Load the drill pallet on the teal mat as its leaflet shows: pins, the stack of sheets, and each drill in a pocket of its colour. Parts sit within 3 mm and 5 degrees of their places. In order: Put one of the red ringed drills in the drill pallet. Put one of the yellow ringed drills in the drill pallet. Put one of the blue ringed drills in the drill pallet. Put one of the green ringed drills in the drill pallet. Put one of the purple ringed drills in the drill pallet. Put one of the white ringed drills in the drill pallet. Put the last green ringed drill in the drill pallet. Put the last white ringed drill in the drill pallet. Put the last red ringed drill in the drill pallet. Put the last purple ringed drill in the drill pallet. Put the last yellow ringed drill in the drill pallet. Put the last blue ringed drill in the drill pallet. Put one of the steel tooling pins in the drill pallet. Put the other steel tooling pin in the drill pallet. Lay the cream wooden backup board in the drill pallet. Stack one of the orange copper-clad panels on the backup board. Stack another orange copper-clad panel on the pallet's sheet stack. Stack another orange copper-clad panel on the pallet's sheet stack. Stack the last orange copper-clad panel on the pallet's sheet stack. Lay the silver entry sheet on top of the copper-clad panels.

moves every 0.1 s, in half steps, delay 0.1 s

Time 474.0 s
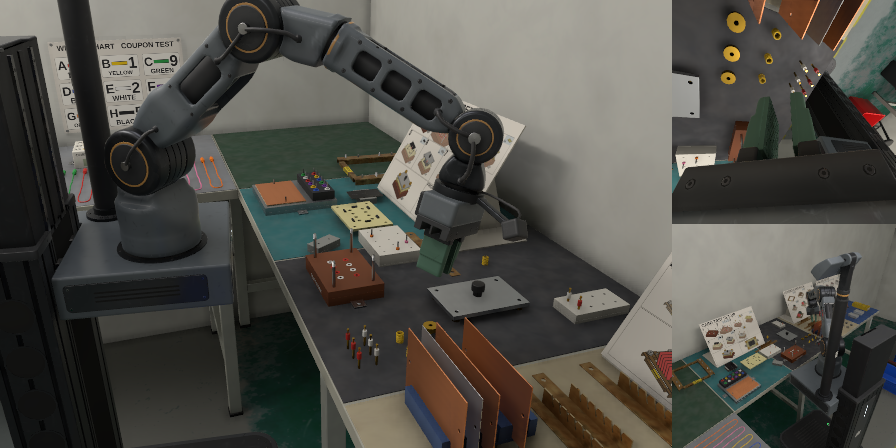C523 R542598433478597492434479428016e481518466

R533500453502534482500
R533500453501534483500
R533502453501536483500
R531504456501534483500
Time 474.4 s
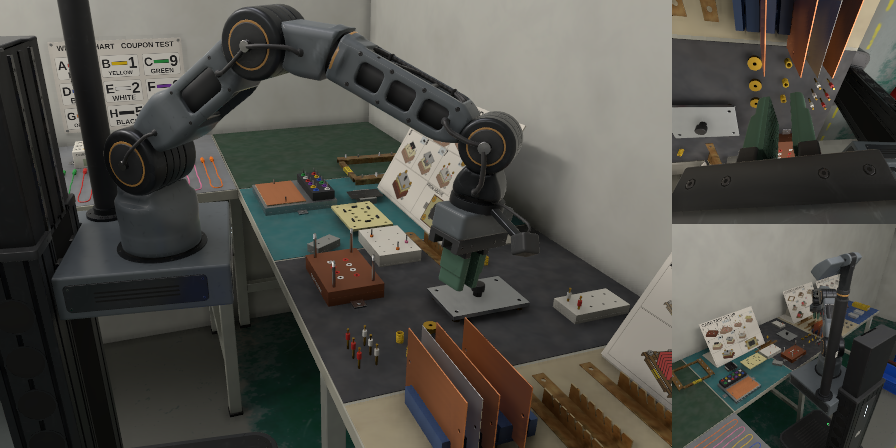C523 R549598424489599497416489447016e482523461

R526512459501532485500
R523520467502526487500
R517530475501518491500
R509540484501508496500
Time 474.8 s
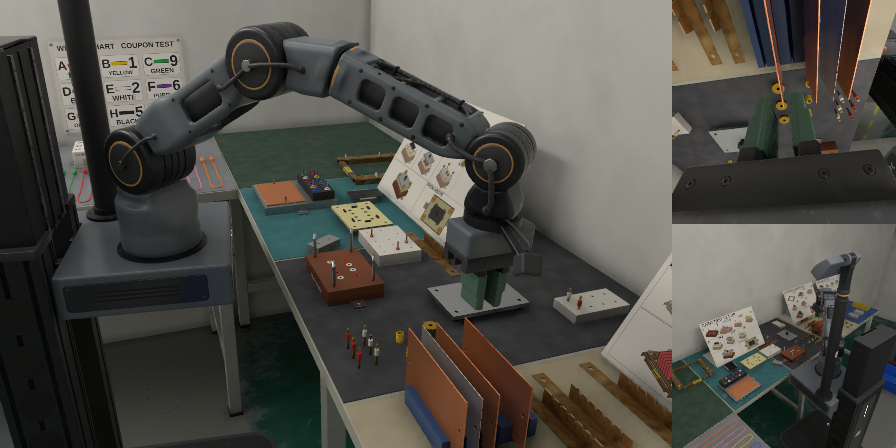C523 R554601416498600500406498465016e484528457

R506536492
R501518497
hold
hold
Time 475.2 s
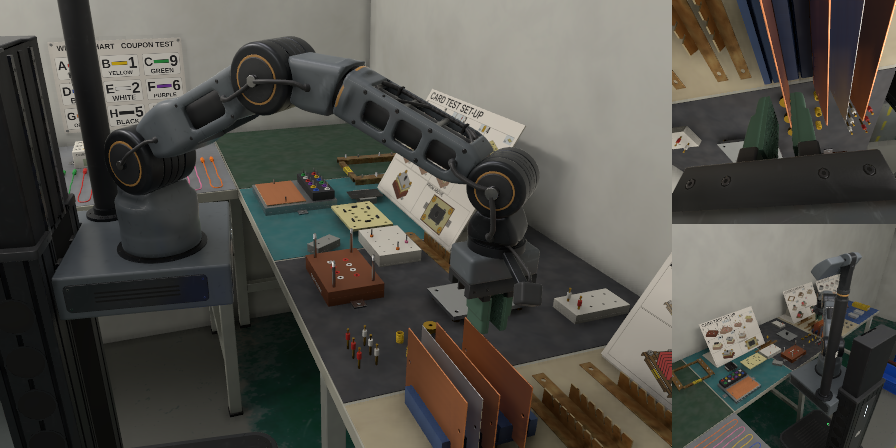C523 R555607414500600500405500468016e485531455

hold
R500516500
R500532500
R500536500
